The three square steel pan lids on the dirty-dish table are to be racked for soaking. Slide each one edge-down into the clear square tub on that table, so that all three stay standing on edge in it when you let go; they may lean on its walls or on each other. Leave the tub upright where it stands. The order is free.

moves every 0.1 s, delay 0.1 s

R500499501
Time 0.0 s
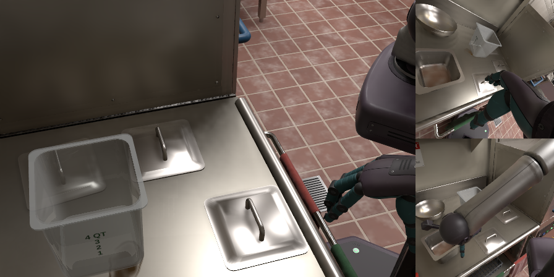C542 R554640357500600500412500548096t515488623i521606624m504606625r487607622l472604602e570543421

hold
hold
hold
R501500501
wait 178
Rr500497501
Ri501500500m501500500r500476499l501488505
Ri502500500m502500500r501442481l505457504
Ri502500500r502441455l507438480
Rr503464451l505451456
Rl503480459
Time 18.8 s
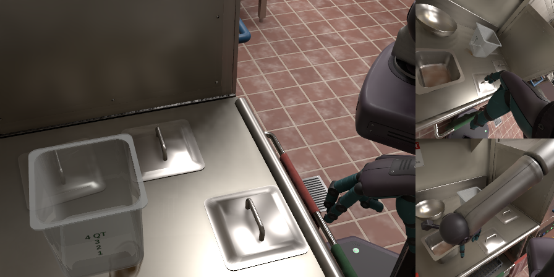C542 R554640357500600500412500548096t515488623i523605624m506606625r489543590l478547595e570543421

hold
Rl500501492
Rr500500498l500501497
Rr500500498l500501497
Rr500501496
Rr500500498l500500499
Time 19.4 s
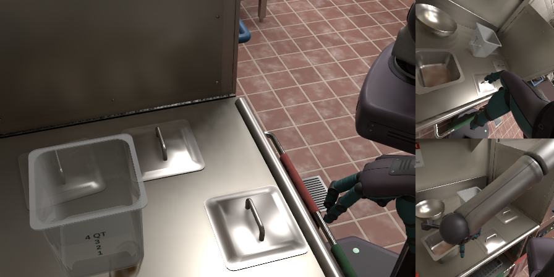C542 R554640357500600500412500548096t515488623i523606624m506606625r490540569l479539561e570543421

Rr500500498
R500500503t500504501i500494501m500495500r500500499
R494505512500496502500t500512501i500485501m500488500
R486512524500491504500i501486501m500488500
R477521538501485506500t500513500i501489500m500488500
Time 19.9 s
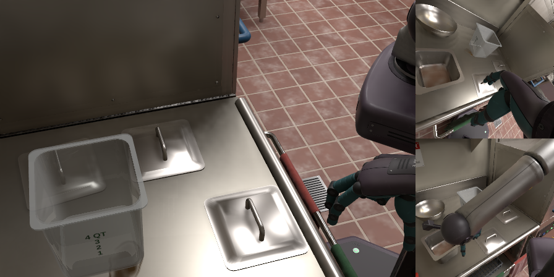C542 R553641359499600500411499546085t515496624i523594626m506598625r490540566l478539560e570542422

R470527548501481508500t500512500i500489500m500488500
R466531554501478509500t500513500i500489500m500488500
R465532557501477509500t500512500i500490500m500488500
R465533558501477509500i500498500m500497500
R465532558501477509500t500501500i500497500m500497500
